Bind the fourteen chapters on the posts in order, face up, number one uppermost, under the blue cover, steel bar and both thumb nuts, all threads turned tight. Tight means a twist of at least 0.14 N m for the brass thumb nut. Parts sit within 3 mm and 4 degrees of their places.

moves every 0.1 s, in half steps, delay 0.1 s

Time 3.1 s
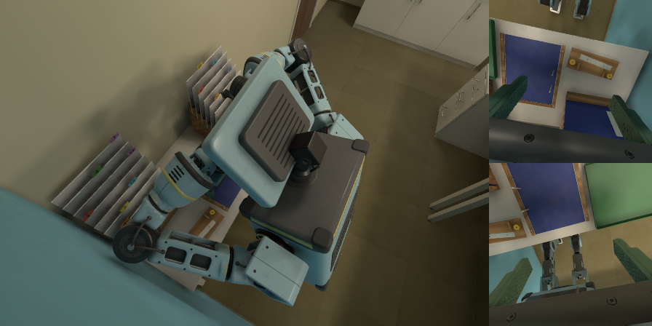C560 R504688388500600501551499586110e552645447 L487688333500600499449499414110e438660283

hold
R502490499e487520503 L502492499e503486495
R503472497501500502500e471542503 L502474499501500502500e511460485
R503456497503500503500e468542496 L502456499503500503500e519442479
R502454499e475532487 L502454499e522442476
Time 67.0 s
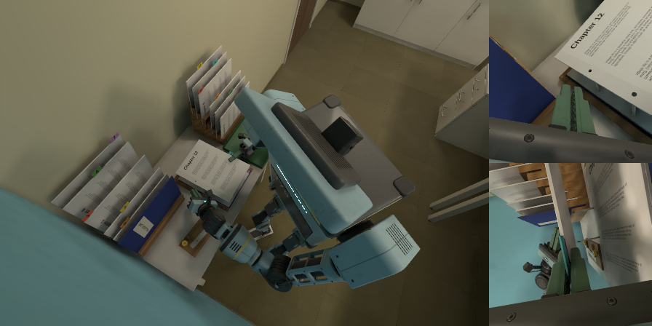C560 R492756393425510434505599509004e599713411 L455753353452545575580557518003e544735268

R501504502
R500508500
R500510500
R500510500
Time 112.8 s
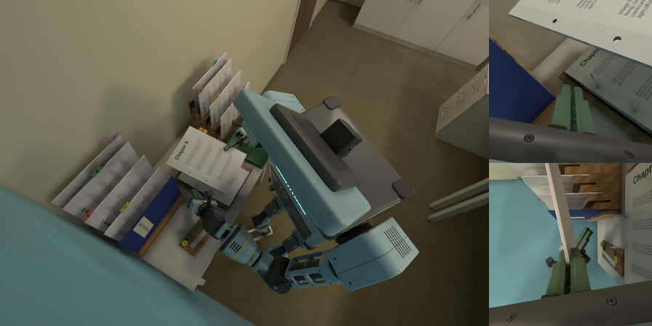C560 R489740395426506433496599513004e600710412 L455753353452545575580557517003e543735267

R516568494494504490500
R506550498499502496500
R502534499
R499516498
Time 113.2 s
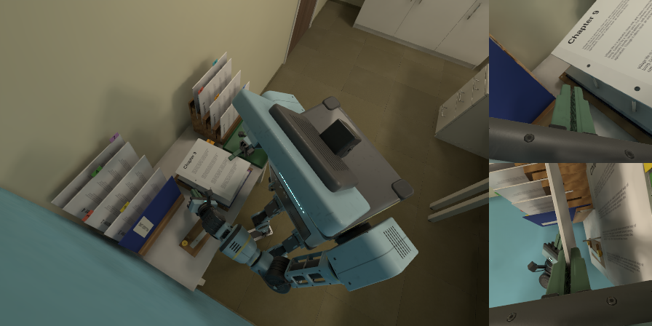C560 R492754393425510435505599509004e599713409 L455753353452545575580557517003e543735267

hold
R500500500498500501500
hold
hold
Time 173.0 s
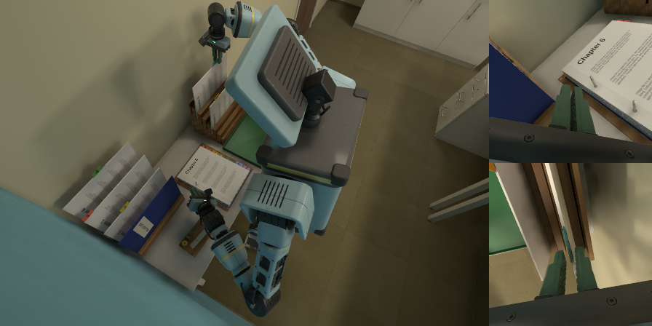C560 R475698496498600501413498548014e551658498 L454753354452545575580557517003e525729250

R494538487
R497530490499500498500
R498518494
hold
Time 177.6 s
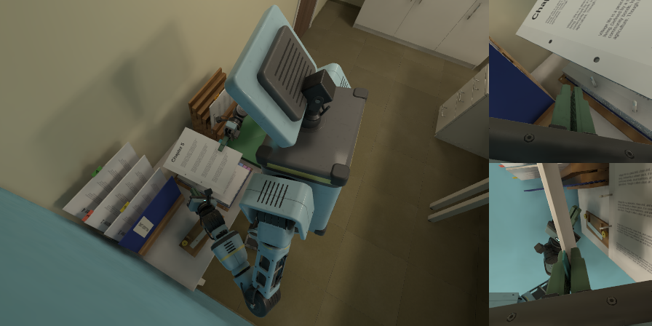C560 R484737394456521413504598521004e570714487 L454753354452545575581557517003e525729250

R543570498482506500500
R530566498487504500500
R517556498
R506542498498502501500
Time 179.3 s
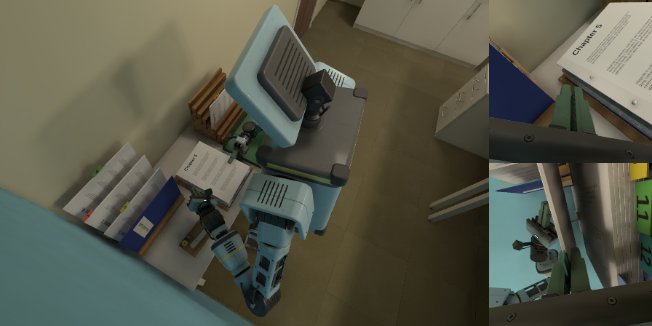C560 R492761393452510413505599509004e584730473 L454753354452545575580557517003e525729250

hold
R499502498504500499500e489488512
R499506498509500495500e483482520
R499508498509500495500
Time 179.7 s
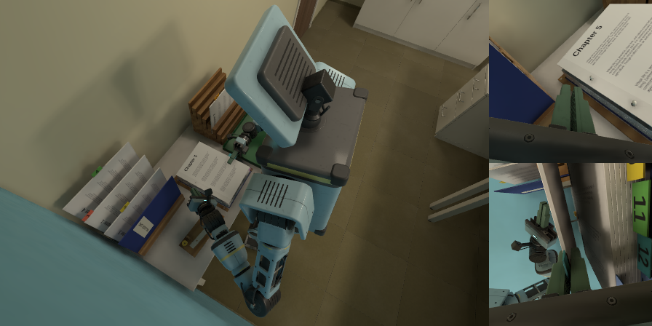C560 R492761393452513413506599512004e582728475 L454752354452545575580557517003e525729250

R499506498507500496513
R499500498504500499500
hold
hold
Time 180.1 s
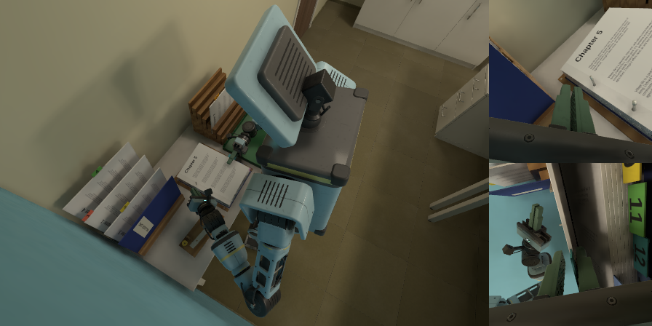C560 R492762393452519414509598516017e580726477 L454753354452545575580557517003e525729250

hold
hold
R504508507506500498500
R509514516510498494500
R516514531513498491500
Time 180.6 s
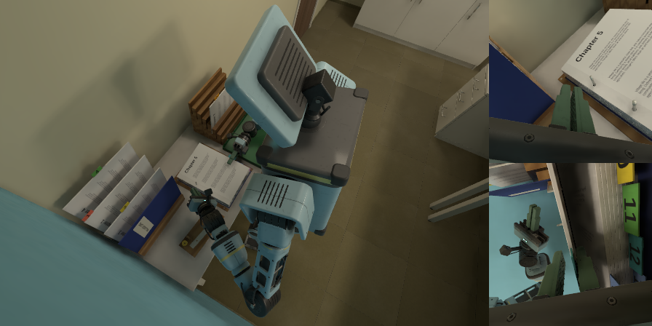C560 R493764394453523415511597520017e580725479 L454753354452545575580557517003e525729250

R524514543515500493500
R526512549513500494500
R526506546509500495500
R522490541506500498500
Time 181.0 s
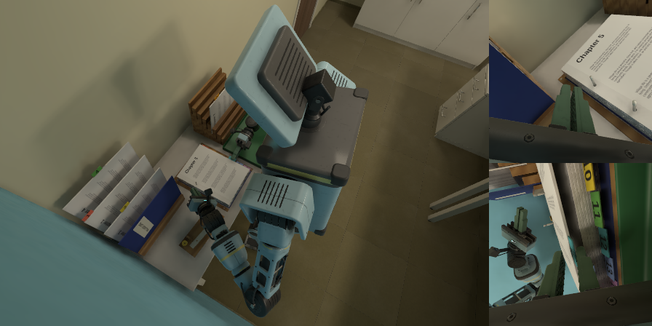C560 R498766404455533417516594529017e584717485 L454753354452545575580557517003e525729250

R521476537
R521470527497500503500
R523470517494500505500
R530472504489500509500
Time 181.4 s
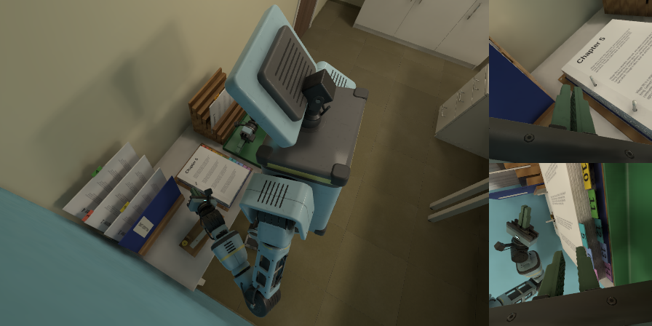C560 R503760410454532417514595528017e591712489 L454753354452545575580557517003e525729250

R539472490485502513500
R555466490483506514500e565492489
R567456501483510514500e577474495
R571454515482510510500e578460499
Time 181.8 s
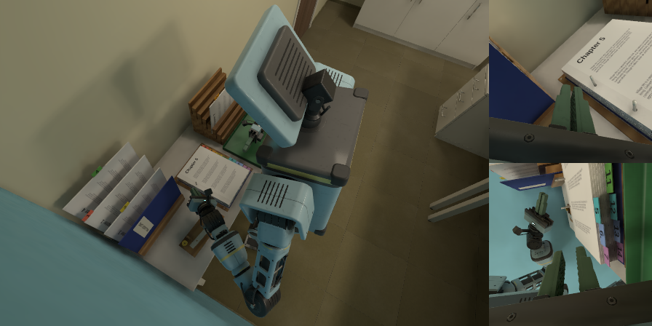C560 R515752409448517416506598517017e605709487 L454753354452545575580557517003e525729250

R570458527482508507500e571452500
R564458532484508509500e566450497
R553464528485506507500e562462486
R546468526488506505500e563474475
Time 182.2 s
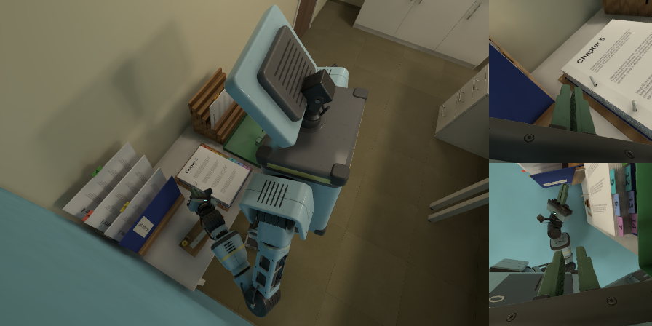C560 R529744415443505418501600505017e619699486 L454753354452545575580557517003e525729250

R541470523490504503500e557478475
R531472518491504502500e541480480
R519476513494502502500e531486484
R510488505e512494492
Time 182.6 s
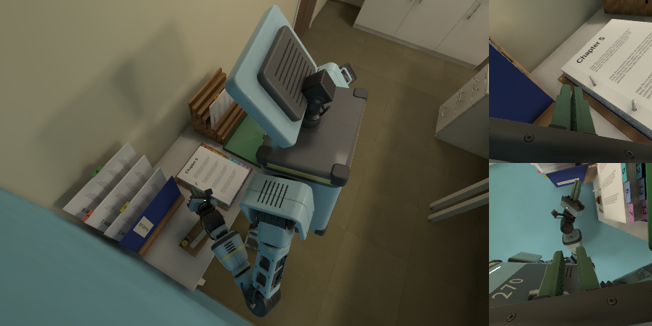C560 R536737419441499419499600499017e629694481 L454752354452545575580557517003e525729250

Re503500497
hold
hold
B500500502
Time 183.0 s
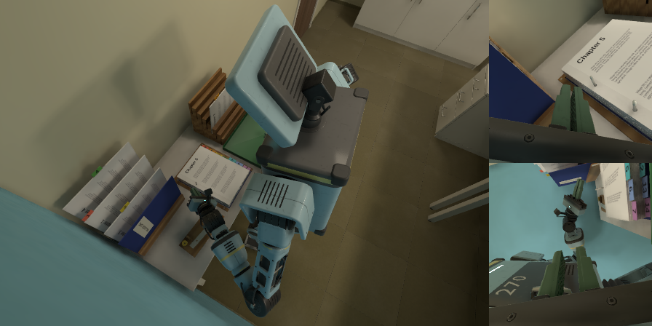C560 R536737419441498419499600499017e629694481 L454753354452545575580557517003e525729250

B499502508
B499504518
R499498498 B498507529
B498509539
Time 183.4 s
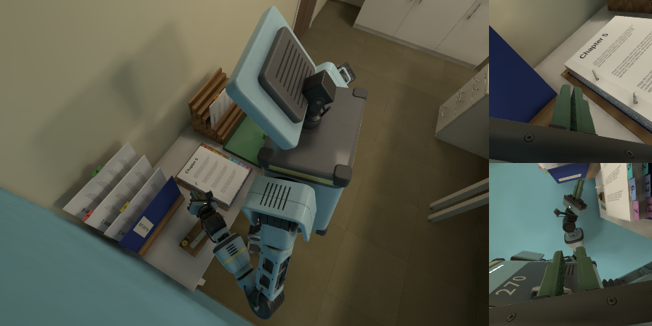C560 R533737416445498416499600498017e623694483 L455753347448545573579557521003e531729247

B497511548
B496512557
B496514564
B495515569
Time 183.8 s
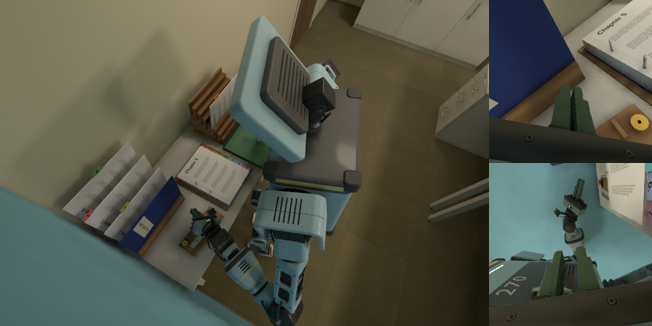C560 R523737405460498408499600498017e600694486 L458753324437545563575557534003e549729238

B495516573
B495517576
B494517578
B494517577
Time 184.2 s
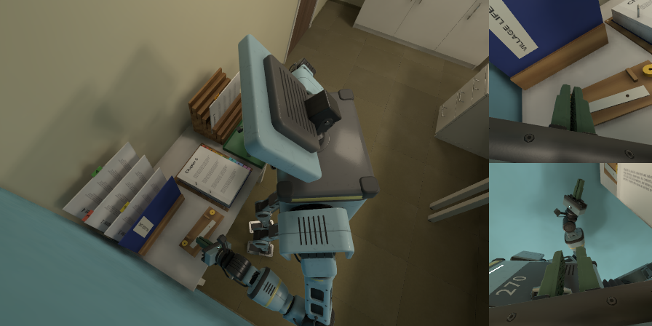C560 R513737387482498402499600498017e570694484 L469753293424545547565557551003e578729231

B495517575
B495516573
B495515568
B496514563
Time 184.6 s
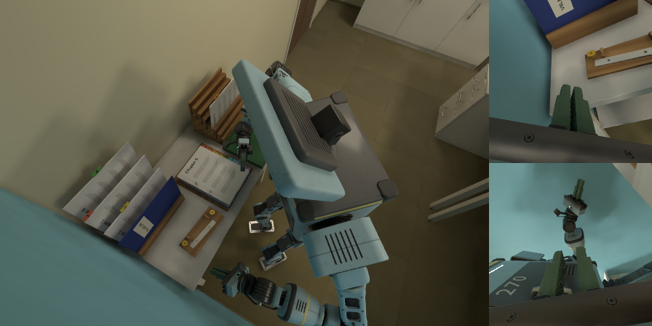C560 R508737368505498400500600498017e541694476 L485753267415545529552557564003e606729230

B496512556
B497510547
B498508537
B498506527
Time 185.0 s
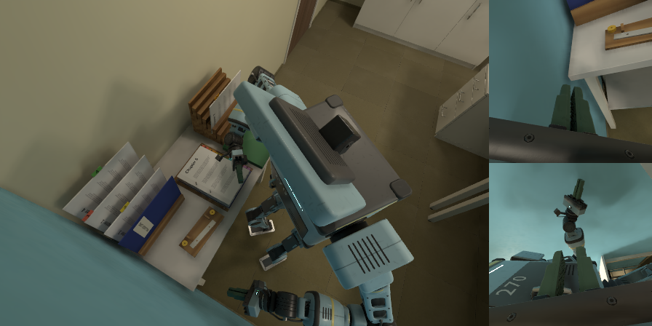C560 R507737356520498402500600498017e524694467 L500753252412545516542557571003e624729234

B499504517
hold
hold
hold
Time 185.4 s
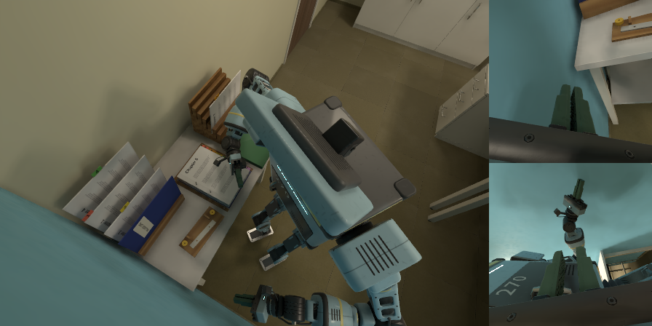C560 R507737353523498403500600498017e520694464 L503753249412545513539557572003e628729235

hold
hold
R489490499503498503500e498496501 L492500515500502500500
R473480502507498508500e493484504 L480500535500504500500
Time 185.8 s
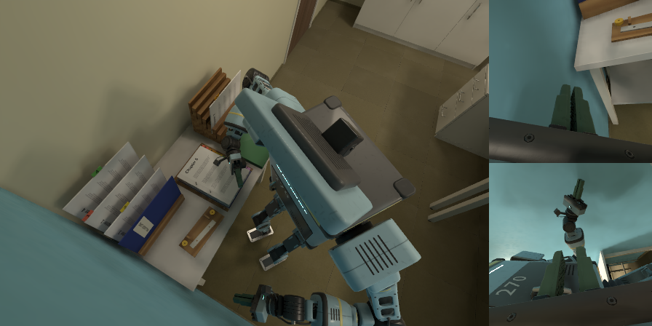C560 R506736353523499403499600499017e520694465 L502753250412545514540557572003e627730235

R456472504513496518500e484472506 L467502560501510502500
R444466503519492526500e475466505 L457504582501518502500
R434464503523490530500e470462505 L447502598500524503500
R427460504526490533500e470466502 L443502609501528504500
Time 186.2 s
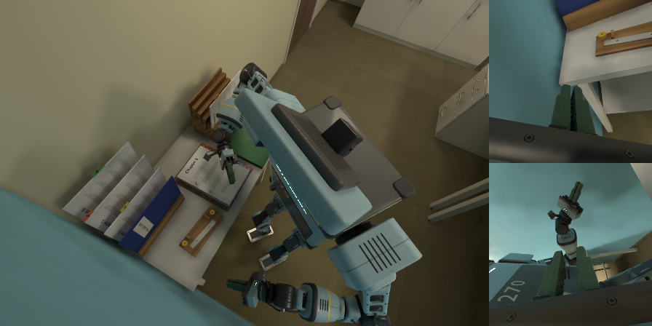C560 R494729354527516405482598512017e515686466 L493753267413544524547557567003e615738239

R419456507528490536500e465466499 L443502615503532503500
R413452509528490536500 L444504613501532502500
R406446510527490535500 L443502615501532502500
R401442511527490535500 L444500616501532502500
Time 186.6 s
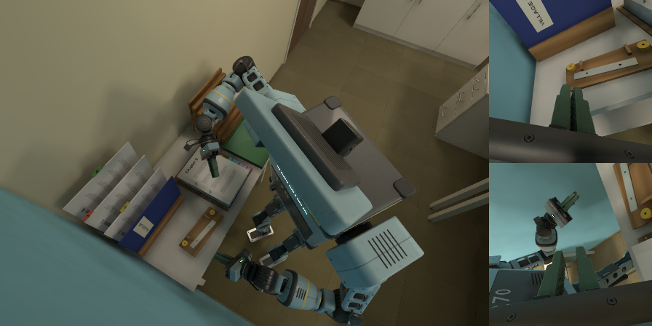C560 R475718356526543414455584529017e505678464 L481754292420541544560558555003e596743243

R398440511529492533500 L447500617500532500500e397506518
R398438511526492530500 L450500614499532498500e396498520
R398436511526492530500 L450498614499530498500e394494530
R400434512528492529500 L449498615499530498500e394488536
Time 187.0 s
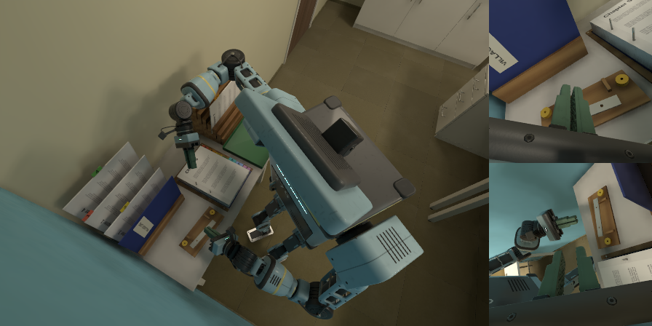C560 R453705359518566427434563541017e492666459 L469754318433541562572558539003e573743249

R401436511526494528500 L451498615497530497500e395480543
R401434511526494528500 L453496611496528498500e398474550
R400432509526494528500 L457496603496522498500e411470553
R400432509526494528500 L462498588497518497500
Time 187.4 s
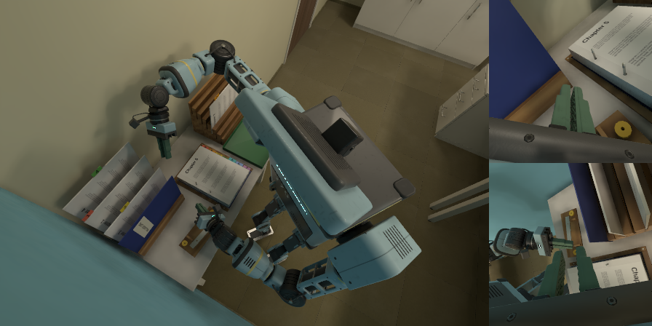C560 R430690361506582443421539548017e480650448 L459753342447544573579558522003e551738260

R400432509526494528500 L471498564499510498500
R398436511528496526500 L480500544500504500500
R404444508526496525500 L490500519500502500500
R413454506524496525500
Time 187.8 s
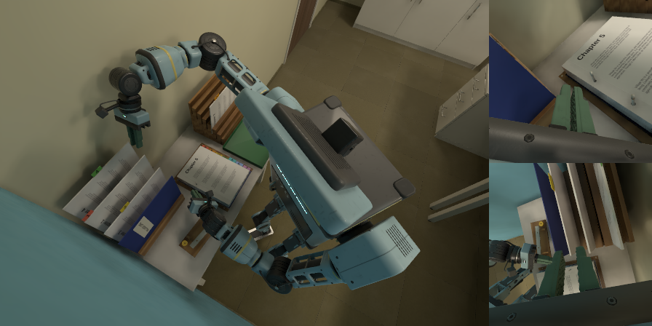C560 R409676364491592461414513550017e473636434 L455753353452545575580557517003e543735267

R430478505518496518500
R449500505515498514500 L500500500
R464518504508500509500
R483526502504500505500
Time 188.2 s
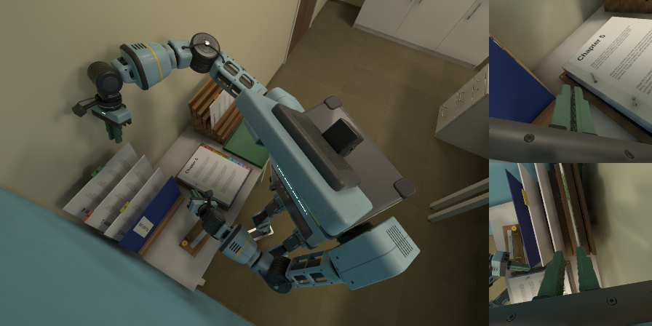C560 R396674364482594471413498549017e469632425 L455753353452545575580557517003e543735267

R493520501
hold
hold
hold
R496510493500500500497
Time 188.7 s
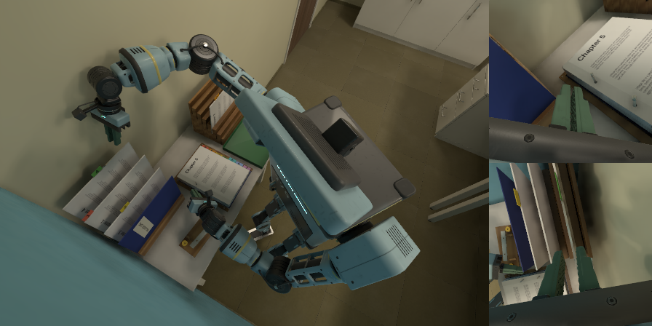C560 R396676364481594472413497548017e468632425 L455753353452545575580557517003e543735267

R493520485
R486532478
R482536473
R485536473498500501500
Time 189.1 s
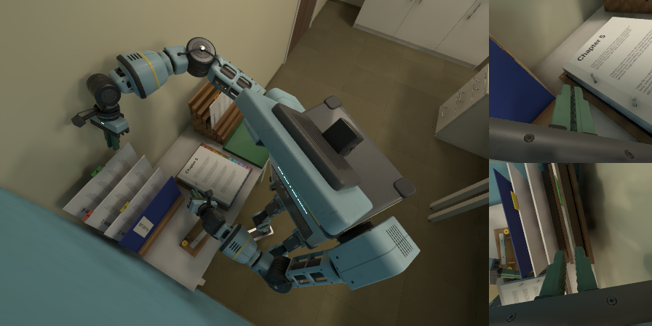C560 R393683360481594472413497548014e466634421 L455753353452545575580557517003e543735267

R488532476
R489536481
R490538479
R492538481499500498500
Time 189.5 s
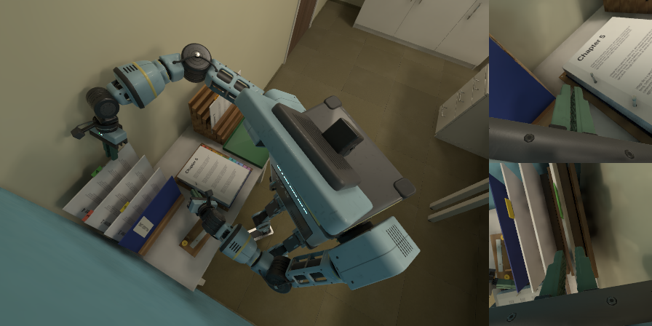C560 R390690355481594471412497548014e463636417 L455753353452545575580557517003e543735267

R493534485
R494528487
R495522488
R498514494
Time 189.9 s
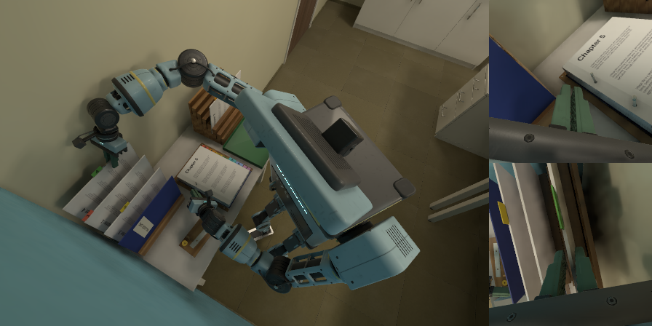C560 R389697352482594470412498548014e461639414 L455753353452545575580557517003e543735267

hold
hold
R500500500500500500486
hold
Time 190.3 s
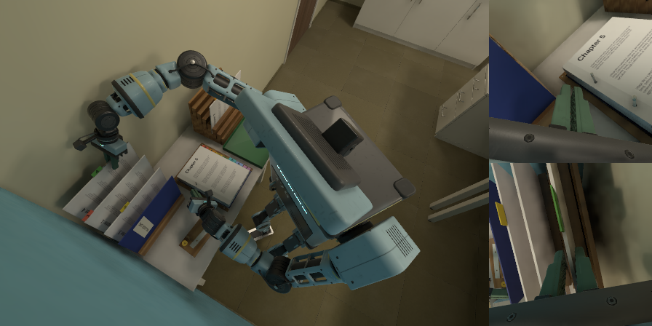C560 R389698352481594470412498548005e461639414 L455753353452545575580557517003e543735267

hold
R500500500
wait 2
R500484500
R500468500
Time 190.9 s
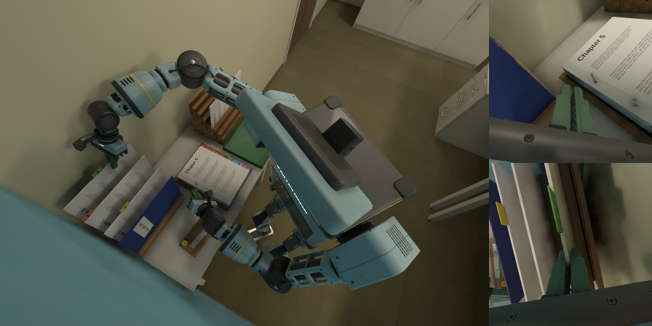C560 R389697352482594471412498548004e461639414 L455753353452545575580557517003e543735267

R502454499500500500500
R502450499
R502440499
R503430500498500501500
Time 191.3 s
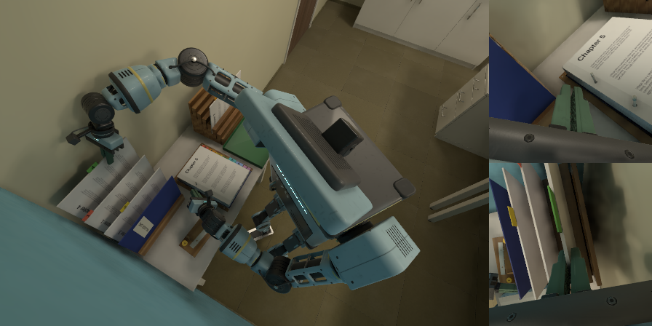C560 R389686352482594471412498548004e462635413 L455753353452545575580557517003e543735267

R507426508496500501500
R513426518490500501500
R524420537483502502500
R537412552477502501500
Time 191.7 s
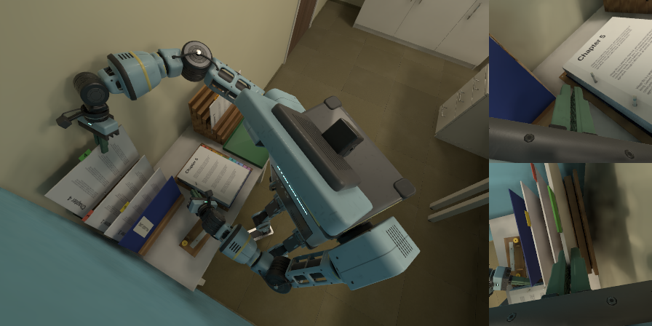C560 R392669356481592465413501549004e466630418 L455753353452545575580557517003e543735267

R549412561472500501500
R555420561466500500500
R554442554462502498500
R552466545461502497500
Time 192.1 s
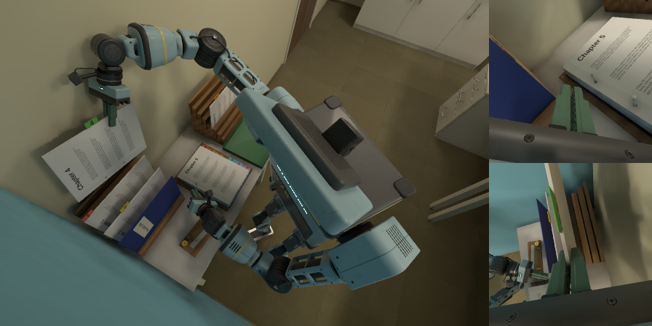C560 R404652369481580444413513548004e476634438 L455753353452545575580557517003e543735267

R554496535459502495500
R559518529458504494500
R565546523455506494500
R569568520455508494500
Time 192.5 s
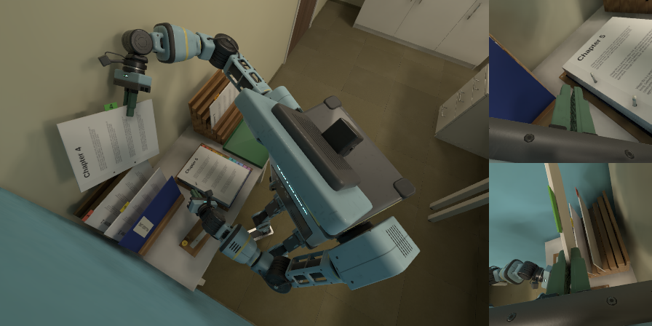C560 R417656375481559422416531544004e488654455 L455753353452545575580557517003e543735267

R572582517457510492500
R574586516458512491500e598636540
R577590516462514490500e607622524
R579586519467514489500
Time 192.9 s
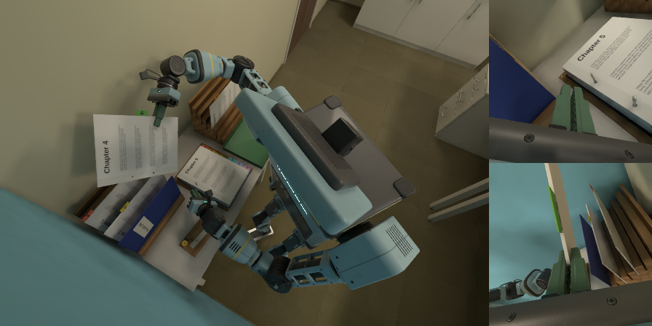C560 R433675379475533409422549539004e509684464 L455753353452545575580557517003e543735267

R581584520470516489500
R580584523473518487500
R582582528474518485500e646582464
R584580531473518484500e654568449
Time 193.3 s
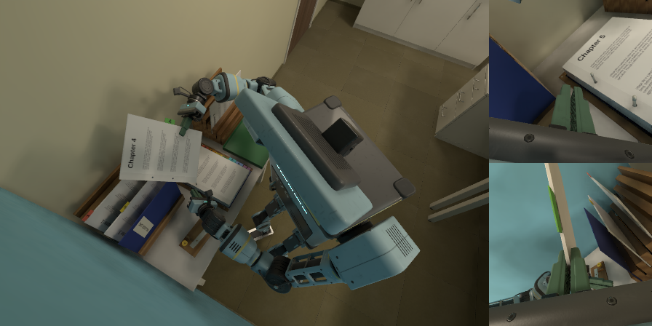C560 R451693384465516408433564537004e540707460 L455753353452545575580557517003e543734267

R585578532473520484500e657552434
R585578532473522481500
R584578533475522477500
R583580532475524474500
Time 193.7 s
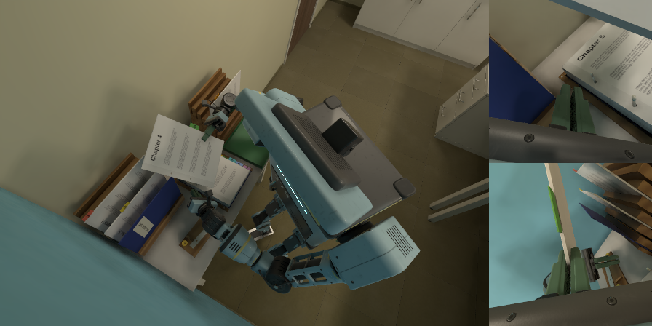C560 R467708390453505412447578533004e566714448 L455753353452545575580557517003e543735267

R575582526472524471500
R568584521473524468500
R557582511477524467500e570476432
R548582504477524464500e555474445
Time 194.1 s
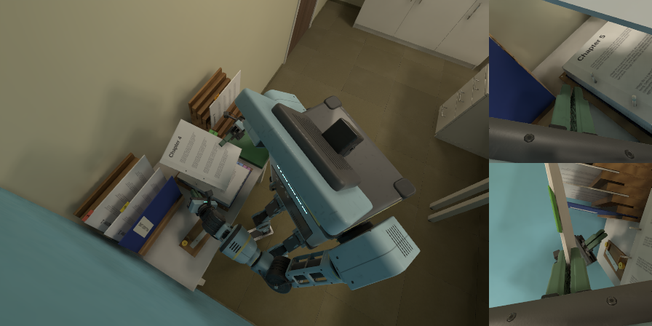C560 R485728395435502424476594523004e595712423 L455753353452545575580557517003e543734267

R540584495479524466500
R532586488480522467500
R521578487485514476500
R512570492491508487500
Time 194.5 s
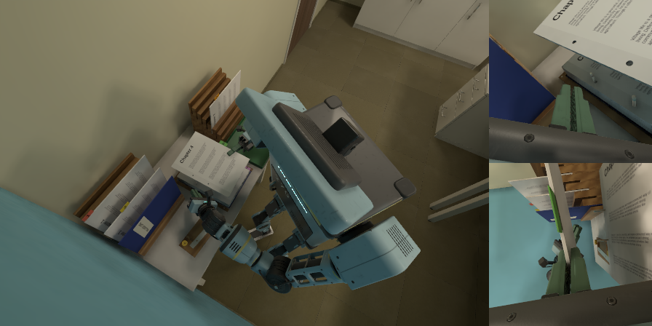C560 R492747394425508434502599510004e601710413 L455753353452545575580557517003e543734267

R505554496495504494500
R502536499
R500518500
hold
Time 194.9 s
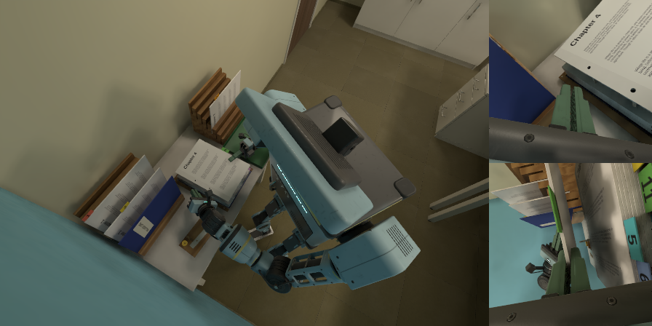C560 R492756393424509435505600508004e599713410 L455753353452545575580557517003e543734267

hold
R500498500
hold
R502500499
R503504497500500503500
R503510497
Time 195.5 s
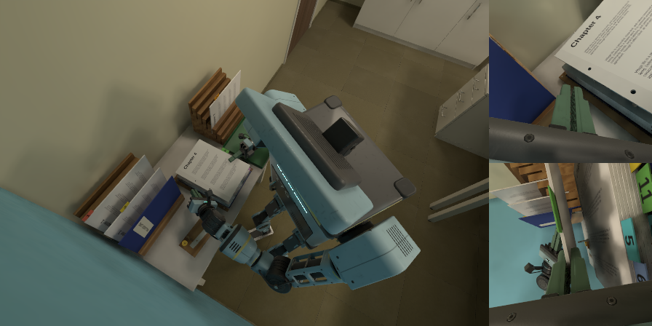C560 R493756393424509435505600509004e599714410 L455753353452545575580557517003e543734267

R502512499
R500512497
R499512498
hold
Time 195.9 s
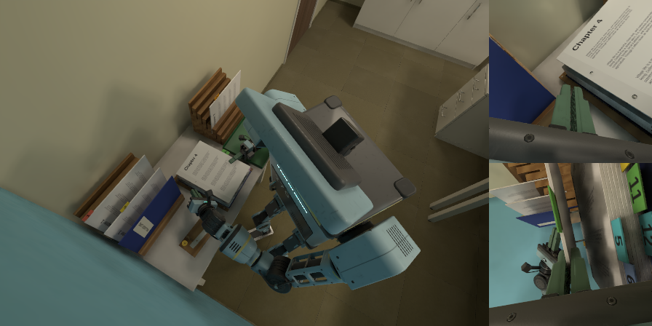C560 R493759393424509435504600508004e599715409 L455753353452545575580557517003e543734267

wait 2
R500500500
R500500500500500500500
R499500498504500499500
R499502498507500496500
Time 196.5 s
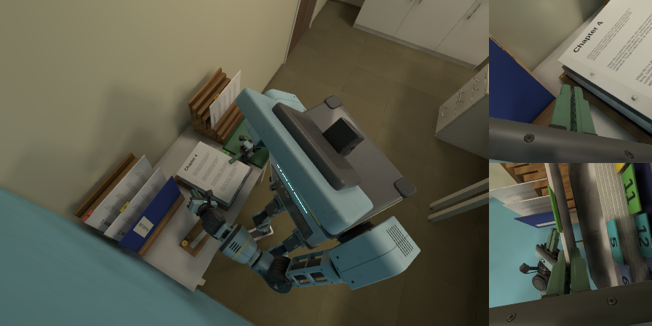C560 R493759393424510435505599509004e598715409 L455753353452545575580557517003e543734267

R500504497509500495500
R499504498509500495513e500490516
R499502498
hold
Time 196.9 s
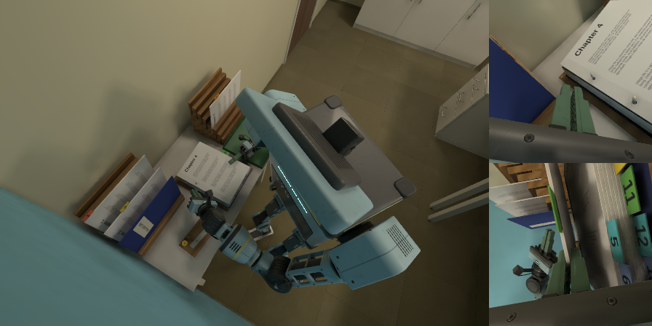C560 R492760392425517436509598516012e599713412 L455753353452545575580557517003e543735267

hold
R500500500
hold
hold
R502506506506500498500
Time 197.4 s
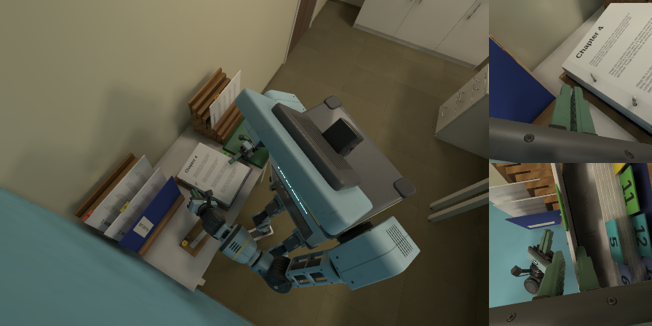C560 R492760392425517436509598515017e599713412 L455753353452545575580557517003e543735267

R507512515513500494500
R515514527516500491500
R523512539515500490500
R525504544512500492500
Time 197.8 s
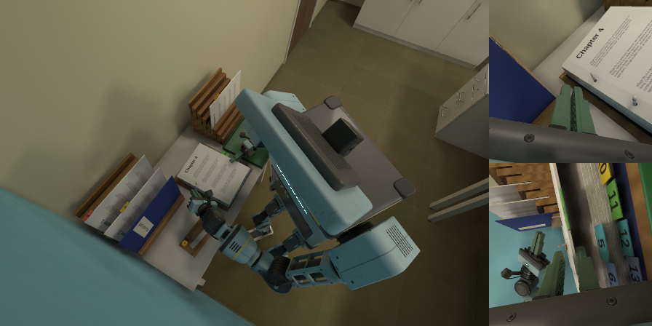C560 R495763398426528439515596526017e601709415 L455753353452545575580557517003e543735267

R522494541507498496500
R518480530504498499500
R508470519504496502500
R490464506507490508500
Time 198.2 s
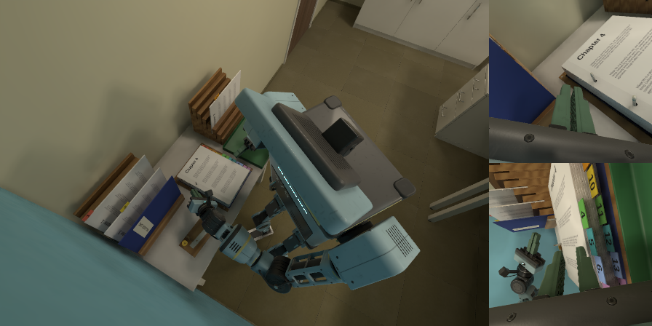C560 R499759405428531439515594530017e603703418 L455753353452545575580557517003e543735267

R466460495510484512500
R443454483513476515500
R425448474517470520500e442516576
R417444468523468520500
